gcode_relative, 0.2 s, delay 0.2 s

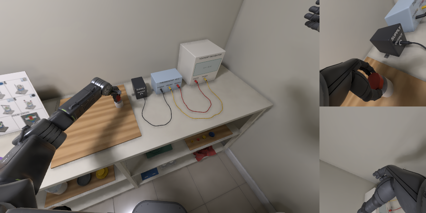R 518 -311 1444, 96 29 0, 28 -90 -33, 81, tips 13 -10 103, 18 89 104, 3 90 105, -11 90 102, -24 88 86. L 672 300 936, 0 0 -100, -100 -6 0, 38, tips 13 -15 104, 20 -65 105, 5 -66 105, -8 -34 53, -18 -33 48. Base. Camera 132 4 1494, 66 4 -75, 5 -100 0

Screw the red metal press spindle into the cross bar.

T2 G91 G1 X-2.6 Y2.5 Z32.9 A0.0 B0.0 C1.0 S23.3
T2 M100 (ring) 0.1 0.1 -0.9
T2 M100 (little) -0.7 0.0 -1.2
